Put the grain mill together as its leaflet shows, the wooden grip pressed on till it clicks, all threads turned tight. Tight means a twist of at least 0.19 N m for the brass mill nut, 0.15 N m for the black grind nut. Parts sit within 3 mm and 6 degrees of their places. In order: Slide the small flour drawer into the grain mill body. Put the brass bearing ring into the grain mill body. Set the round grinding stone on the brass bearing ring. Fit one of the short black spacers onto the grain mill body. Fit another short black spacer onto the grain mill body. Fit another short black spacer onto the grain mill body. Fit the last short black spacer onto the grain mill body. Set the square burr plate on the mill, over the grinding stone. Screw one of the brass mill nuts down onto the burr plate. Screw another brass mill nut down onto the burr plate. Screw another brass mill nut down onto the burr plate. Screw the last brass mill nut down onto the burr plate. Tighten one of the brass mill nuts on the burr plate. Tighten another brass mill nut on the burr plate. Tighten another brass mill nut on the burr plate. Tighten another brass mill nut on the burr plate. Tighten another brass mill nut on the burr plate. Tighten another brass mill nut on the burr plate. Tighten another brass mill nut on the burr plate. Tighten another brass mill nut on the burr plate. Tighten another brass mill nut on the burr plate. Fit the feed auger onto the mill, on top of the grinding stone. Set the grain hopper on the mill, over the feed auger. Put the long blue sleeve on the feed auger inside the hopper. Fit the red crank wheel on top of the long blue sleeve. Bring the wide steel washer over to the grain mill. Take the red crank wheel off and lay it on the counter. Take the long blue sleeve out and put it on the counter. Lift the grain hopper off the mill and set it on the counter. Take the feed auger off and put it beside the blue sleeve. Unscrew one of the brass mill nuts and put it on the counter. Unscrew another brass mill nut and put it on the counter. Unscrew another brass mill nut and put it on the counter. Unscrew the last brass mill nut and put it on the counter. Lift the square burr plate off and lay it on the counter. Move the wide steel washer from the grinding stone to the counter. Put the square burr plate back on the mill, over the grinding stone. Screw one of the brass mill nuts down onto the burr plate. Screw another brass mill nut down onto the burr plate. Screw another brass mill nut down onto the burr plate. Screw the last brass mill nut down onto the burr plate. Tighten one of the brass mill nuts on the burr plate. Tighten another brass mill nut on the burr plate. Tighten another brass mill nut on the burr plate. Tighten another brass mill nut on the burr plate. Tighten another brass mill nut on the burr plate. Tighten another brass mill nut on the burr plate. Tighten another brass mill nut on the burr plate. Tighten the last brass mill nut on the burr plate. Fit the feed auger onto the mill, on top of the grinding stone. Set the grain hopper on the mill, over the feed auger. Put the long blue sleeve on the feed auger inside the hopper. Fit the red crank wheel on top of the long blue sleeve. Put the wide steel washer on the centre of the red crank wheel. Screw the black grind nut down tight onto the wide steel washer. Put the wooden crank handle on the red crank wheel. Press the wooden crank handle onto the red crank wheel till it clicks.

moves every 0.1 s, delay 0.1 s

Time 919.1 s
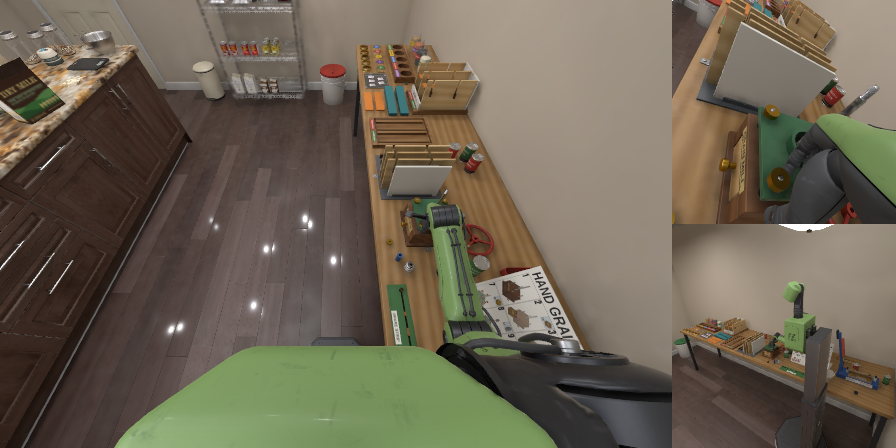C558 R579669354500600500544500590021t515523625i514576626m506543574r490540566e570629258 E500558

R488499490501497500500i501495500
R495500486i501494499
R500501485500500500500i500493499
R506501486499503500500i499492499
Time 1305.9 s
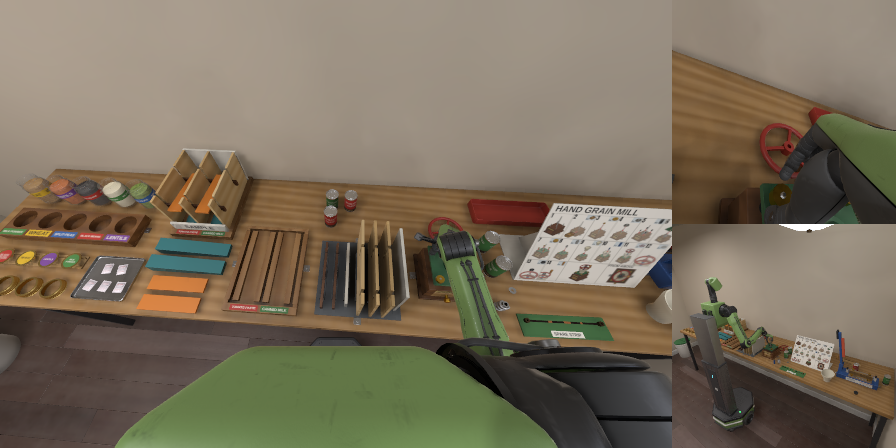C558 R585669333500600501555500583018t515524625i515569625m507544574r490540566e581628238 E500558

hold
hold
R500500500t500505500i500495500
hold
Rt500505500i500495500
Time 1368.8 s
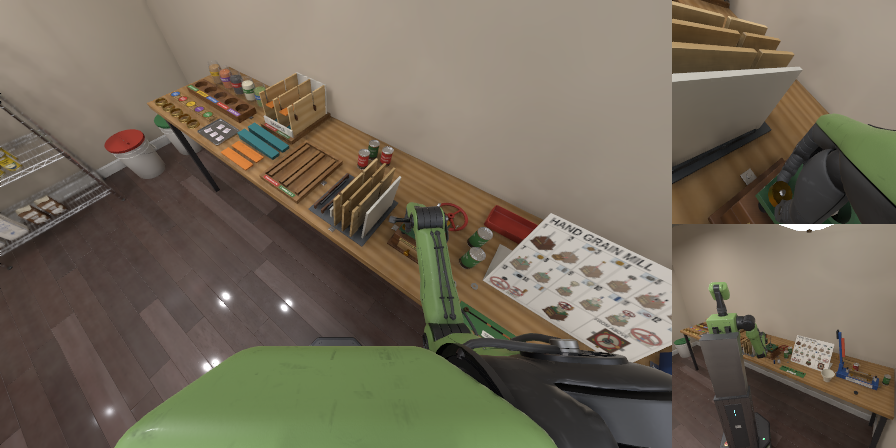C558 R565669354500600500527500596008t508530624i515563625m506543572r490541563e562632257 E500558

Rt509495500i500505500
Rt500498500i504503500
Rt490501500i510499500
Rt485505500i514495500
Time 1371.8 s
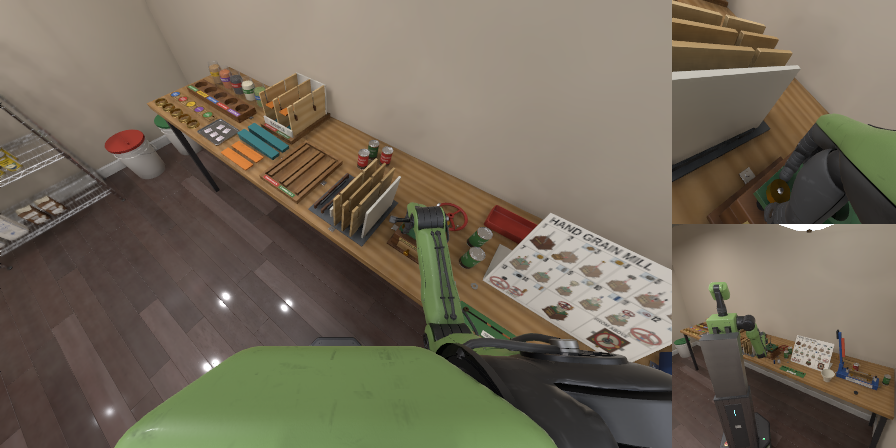C558 R565669354500600500527500596015t516526625i515568625m506543573r490540565e562632258 E500558

R500499500
R500498500
R500496500
R500488500500501500500
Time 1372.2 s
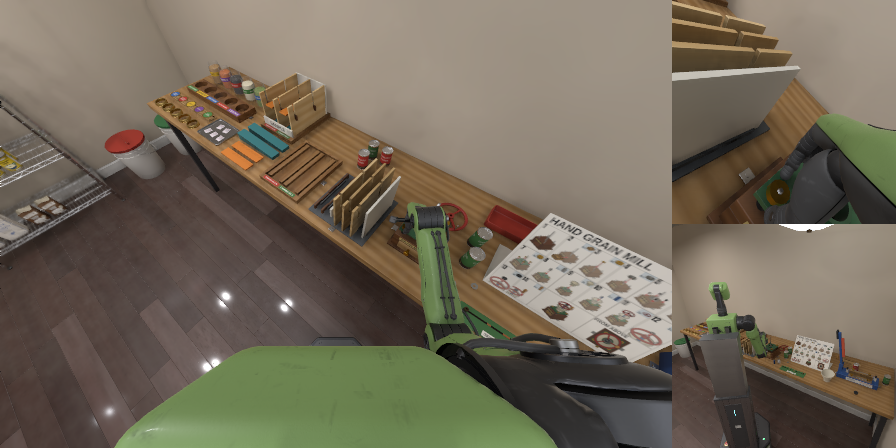C558 R565669354500600500527500596019t515523625i515571625m506543574r490540566e562632257 E500558

R500477500500502500500
R500464500500502500500
R500454500500503500500
R500449501500504500500
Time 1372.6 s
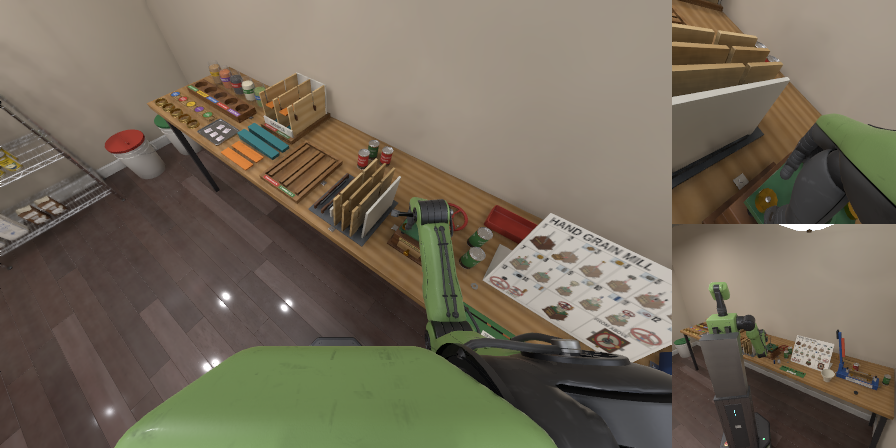C558 R565660354500600500529500596019t515523625i515571625m506543574r490540566e563631259 E500558

R500449500500504500500
R506455495499506500500
R514464488499510500500
R522480482499514501500
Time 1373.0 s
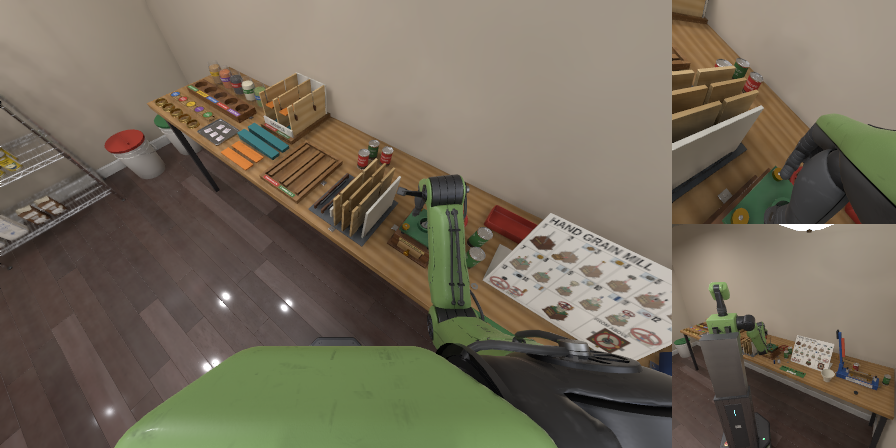C558 R566639353500600500536500593019t515523625i515571625m506543574r490540566e565628267 E500558

R527497478499517501500
R530507476499517500500
R530509476500517499500
R525519479501513499500
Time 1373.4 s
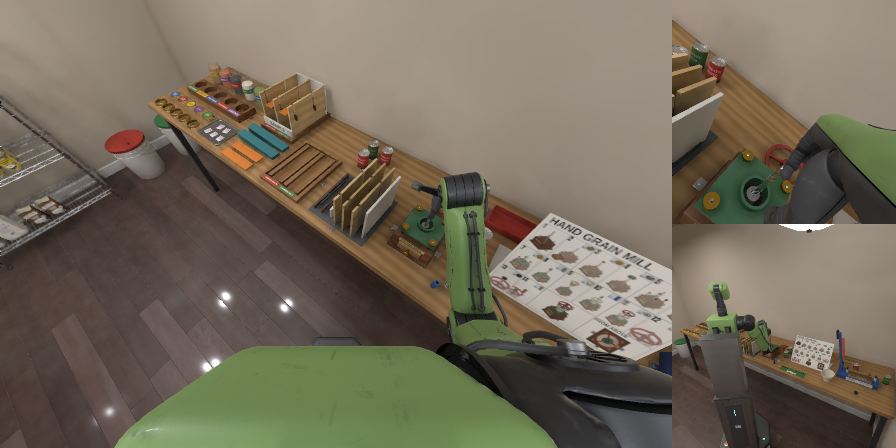C558 R576635345499600499556501583019t515523625i515571625m506543574r490540566e575626263 E500558

R519533484501507499500
R512543490500500499500
R505545496500495500500
R500540499500493500500
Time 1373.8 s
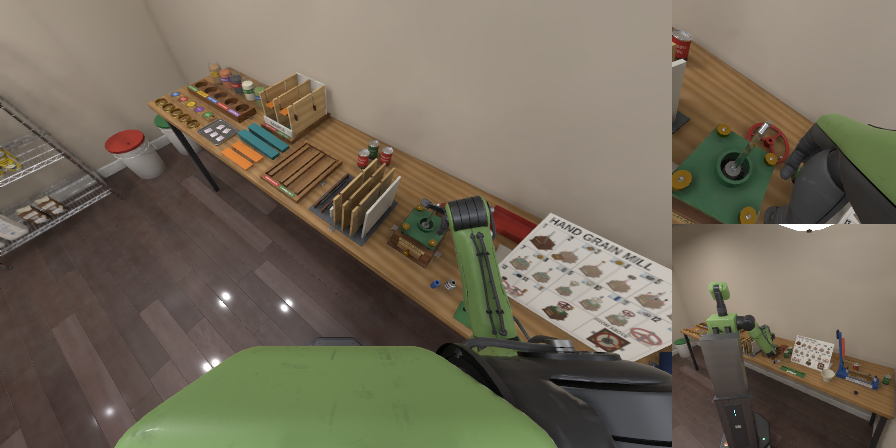C558 R585648338500600500565500576019t515523625i515571625m506543574r490540566e582626251 E500558

R499532500500494500500
R500520500
hold
R500501500
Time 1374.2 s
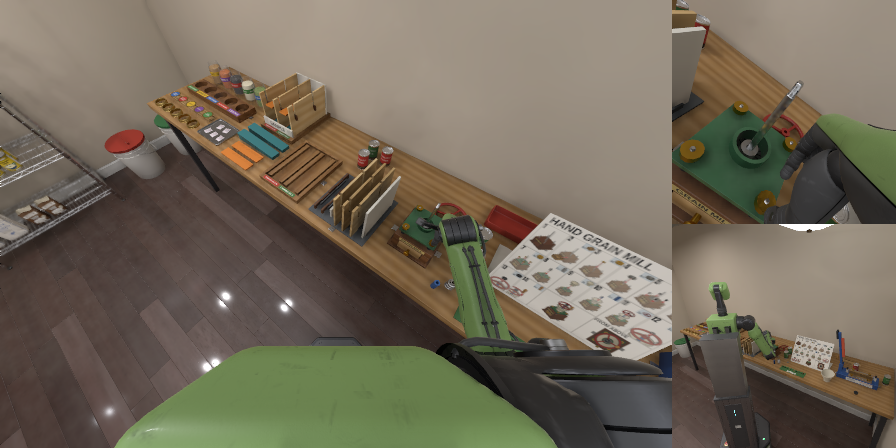C558 R585661338500600500559500581019t515523625i515571625m506543574r490540566e580628245 E500558

hold
R499500500500499500500
R500506500
R500515500500497500500
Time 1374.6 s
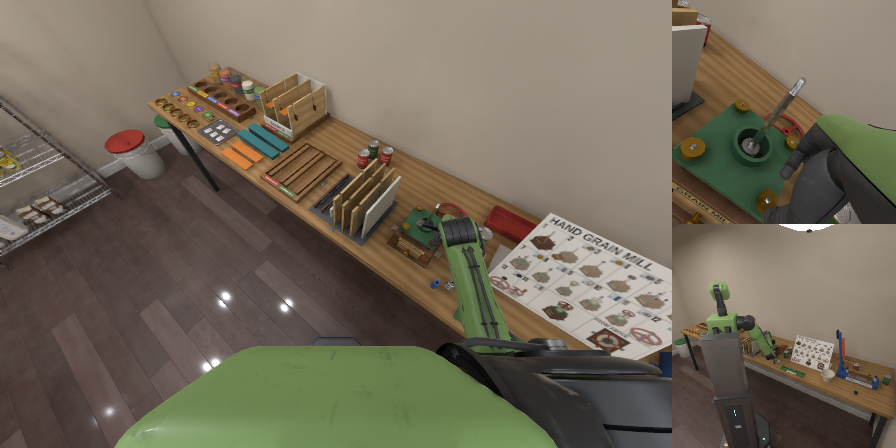C558 R585662338500600500558500581019t515523625i515571625m506543574r490540566e580628245 E500558

R500518500500497500500
R500516500500497500500
R500510500
hold
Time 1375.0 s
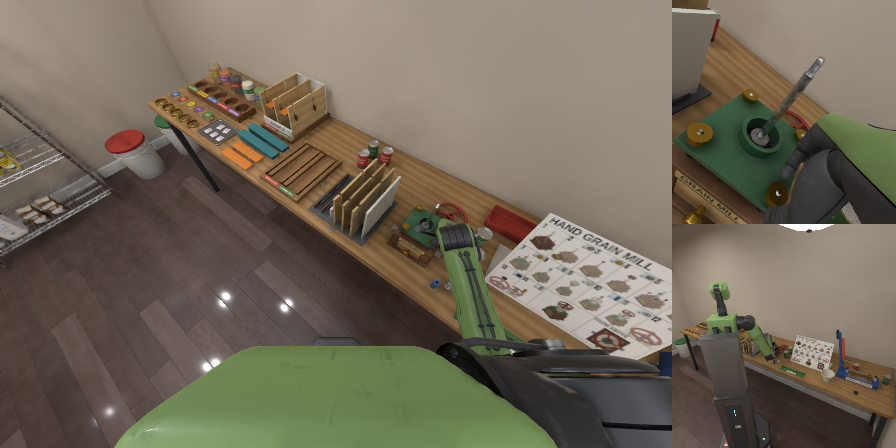C558 R585669338500600500555500584019t515523625i515571625m506543574r490540566e579629243 E500558

hold
Rt500504500i500498500
Rt500507500i500495500
hold
Rt500506500i500495500
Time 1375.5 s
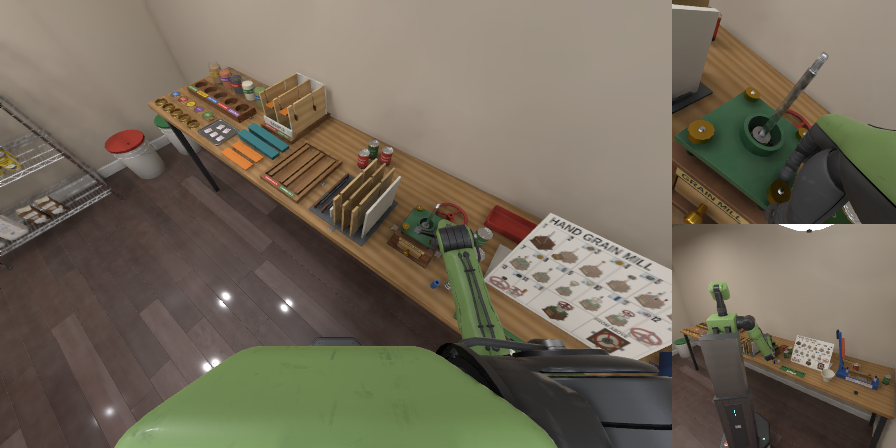C558 R585669338500600500555500584014t515527625i515568625m506543574r490540566e579629243 E500558

Rt500500499i500495500
R500500500i500495500
Rt501507499i501495499
Rt501514497i502490497m500500498r500500497
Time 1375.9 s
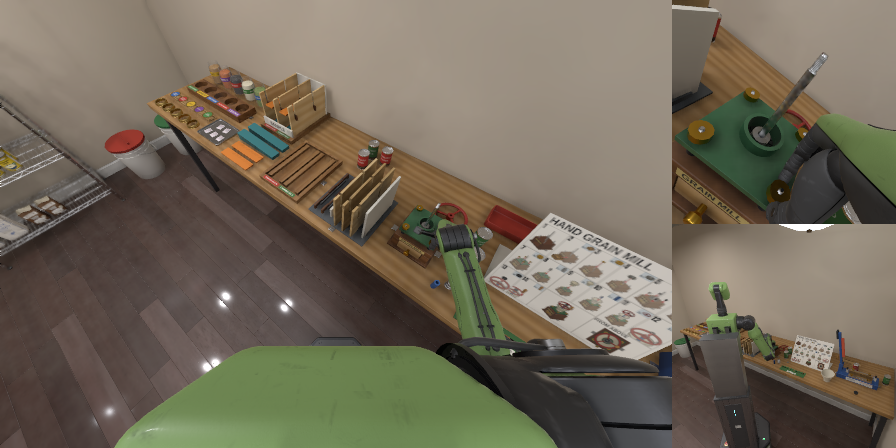C558 R585669338500600500555500584011t515528624i515564626m506543574r490540566e579629243 E500558

Rt501515497m500500497
Rt501512497i501492497m500500497r500500497
Rm500500497r500500497
Rt501508498i500493498m500500497r500500497
Rm500500497r500500497
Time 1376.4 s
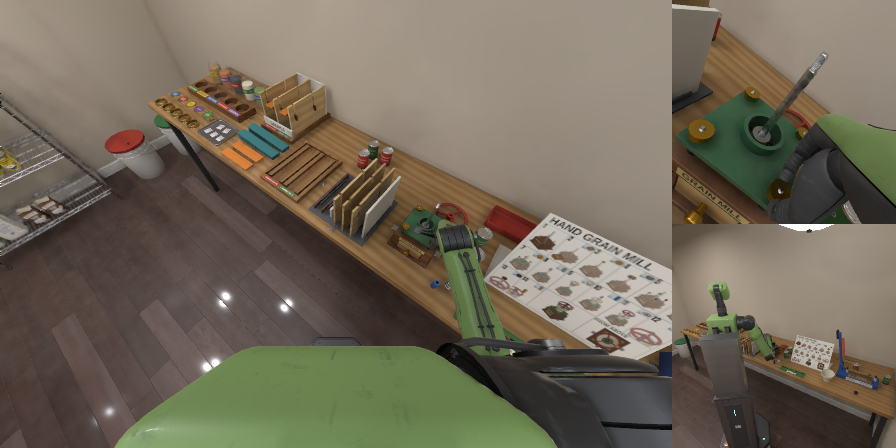C558 R585669338500600500555500584009t515530625i516565625m507544571r490540563e579629243 E500558

Rt502508498m500500497r500500497
Rt502509498i501492498m500500497
hold
Rm500500497r500501498
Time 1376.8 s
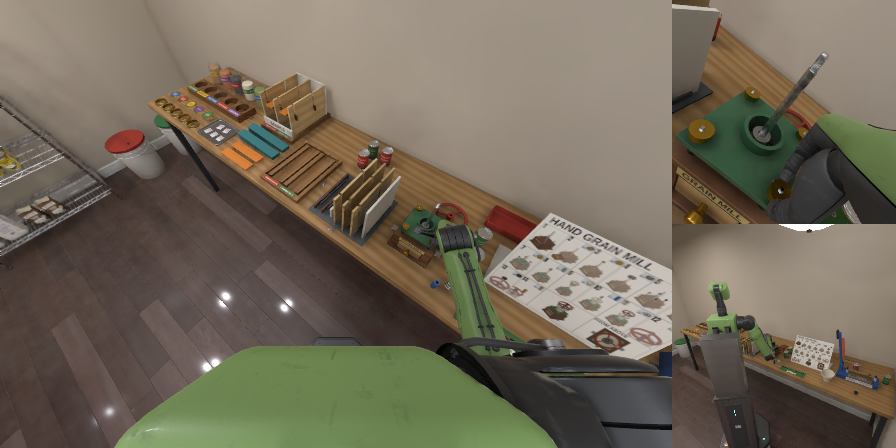C558 R585669338500600500555500584009t515530625i515565625m507544566r490540559e579629243 E500558

Rt502510498i502491498
Rt502510497m500501498
Rr500501499
Rt502511497i501491497m500501499
Rr500502499
Rt502508498i500493498
hold
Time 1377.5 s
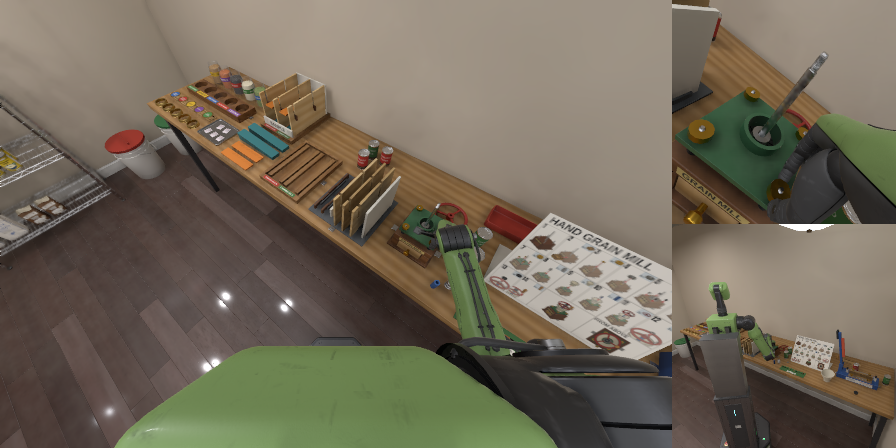C558 R585669338500600500555500584010t515530624i515565625m507545563r490543556e579629243 E500558

hold
Rt501514496i502487496m500500501r500500501
Rt500499500i501501500m500500502r500499502
Rt499495500i501505500m500500503
Rt495496500i505504500r500499502
Rt489500500i510500500m500500502r500500502
Rt486505500i513495500m500500502r500500502
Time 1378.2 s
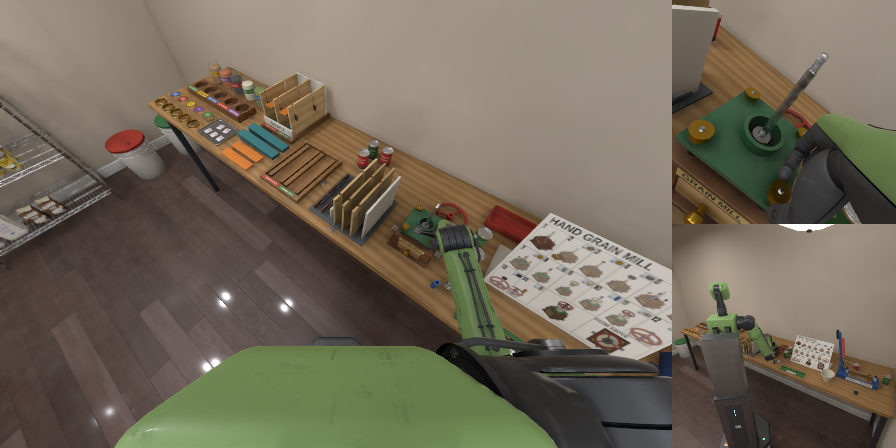C558 R585669338500600500555500584016t511526624i519568625m507545566r490542558e579629243 E500558

Rt488508500i511493500r500500502
Rt497510500i504491499m500500502
Rt507514499i496487497
Rt514517498i492483495r500500501
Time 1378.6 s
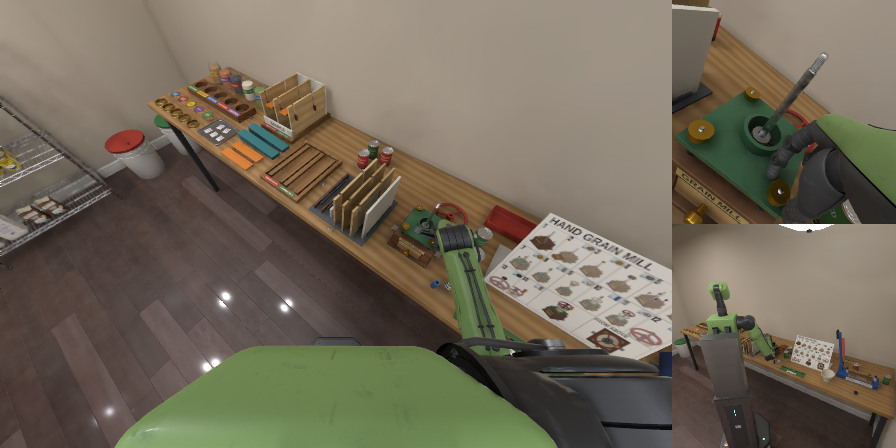C558 R585669338500600500555500584000t501536625i529558624m507545568r490542560e579629243 E500558

Rt515510499i493488496
Rm500500501
Rt515510498i493489495
Rt515511496
R500500499500500500500t517512496i494488494
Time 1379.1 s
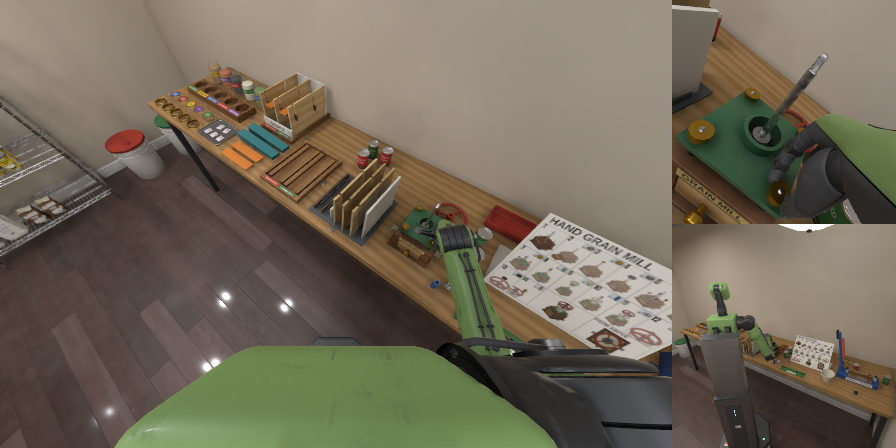C558 R585669338500600500555500584000t502536624i527558625m507545569r490542561e579629243 E500558

R501500499t518513495i494488494
Ri494487494
Rt519515495i495486494
Ri498484494
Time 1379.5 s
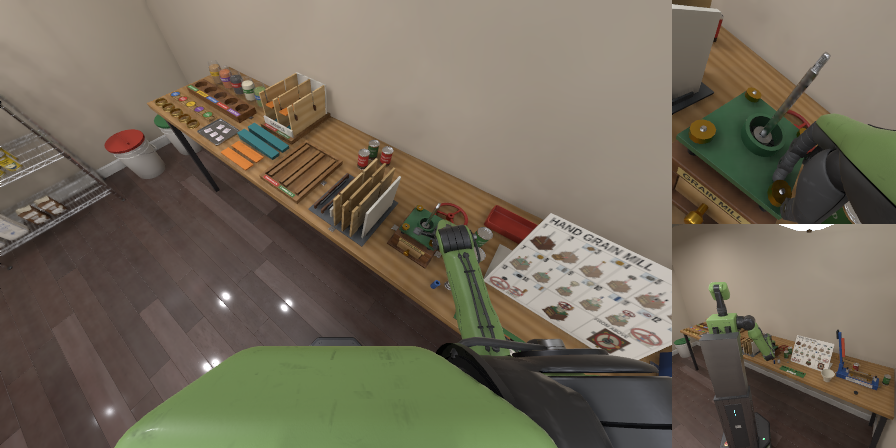C558 R585670337500600500554500584003t504535623i520562625m507545569r490542561e579629243 E500558

Rt511494501i497503500r500500501
Rt510492501i497506500
R497498501t510491501i498507500
Rt501496500i501504500
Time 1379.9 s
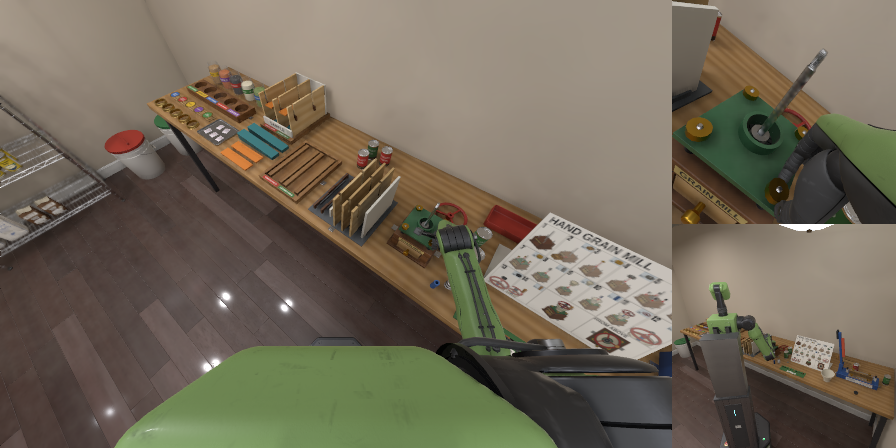C558 R585669337500600500554500584012t514528624i515567625m507545569r490542562e579629243 E500558

R501500500t492499500i508500500
Rt486504500i514496500
Rt485507500i514493500
Rt492509501i508492500
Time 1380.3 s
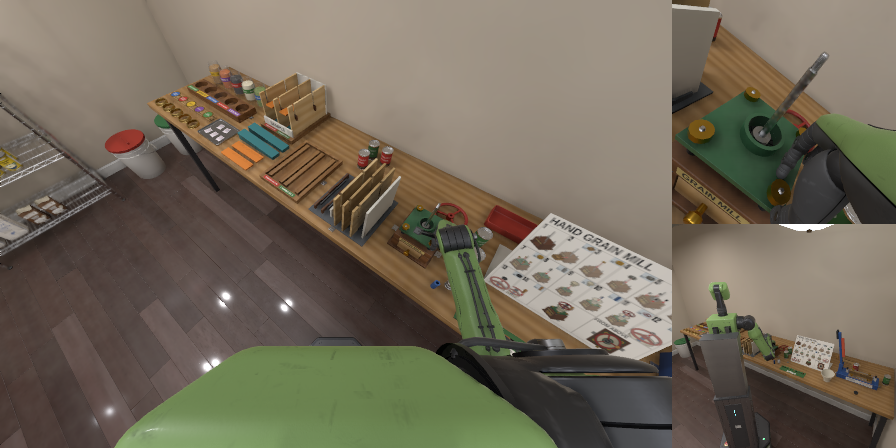C558 R585669337500600500555500584015t507527624i523568625m507545569r490542562e579629243 E500558

Rt503512500i499488498
Rt512516498i493484495
Rt514516497i492484494
Rt514509499i493489496
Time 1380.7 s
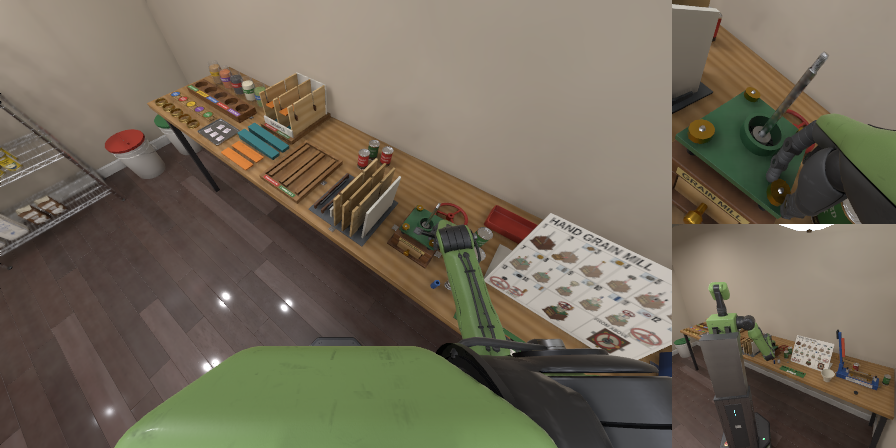C558 R585669337500600500555500584000t502537624i529557624m507545569r490542562e579629243 E500558

Rt514509498
Rt515510497i493488495
Rt516512496i494488494
Rt517513496i494488494
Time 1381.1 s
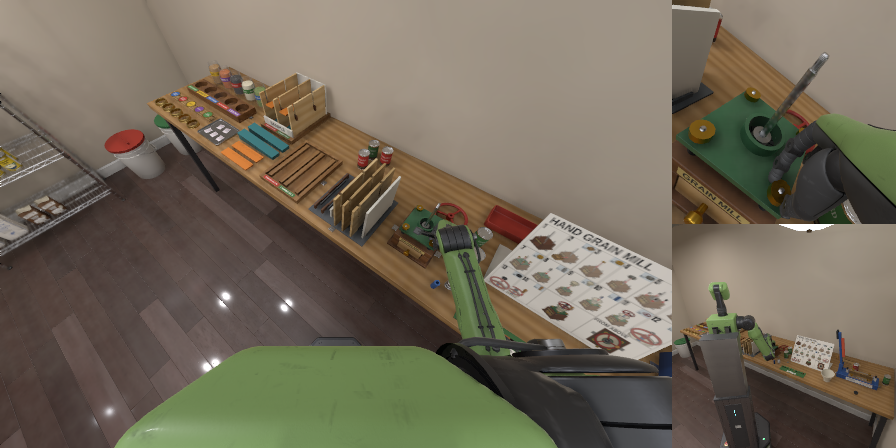C558 R585669338500600500554500584001t502536624i526558625m507545569r490542562e579629243 E500558

Rt517514495i494487494
R501499499t518515495i494486494
Ri496485494
Ri500484495
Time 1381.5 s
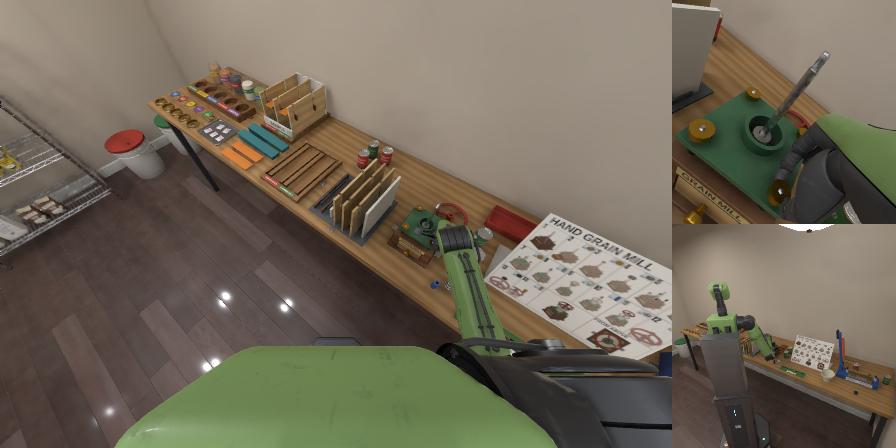C558 R585670337500600500554500584003t505535623i518562625m507545569r490542562e579629243 E500558

Rt510509497i501489496
R496498501t509498500i499500499
Rt510490501i498507500
hold
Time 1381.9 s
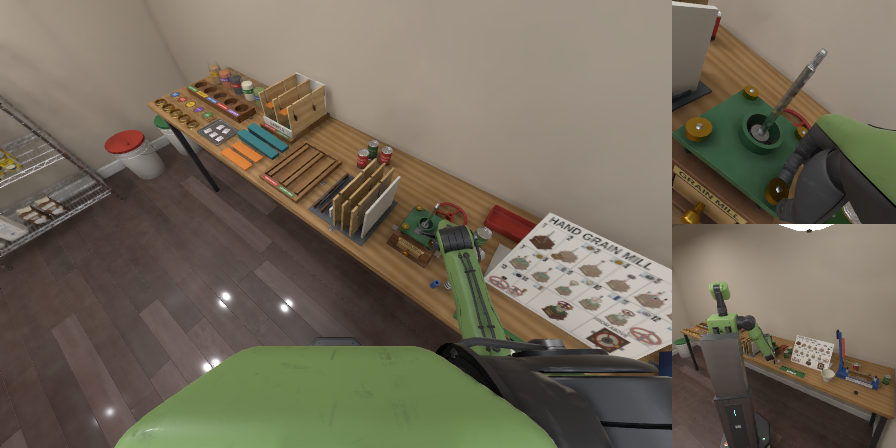C558 R585670337500600500554500584005t506533623i516563625m507545569r490542562e579629243 E500558

Rt505496501
R501500500
Rt499499500i501500500
R501500499t500500499i500499500
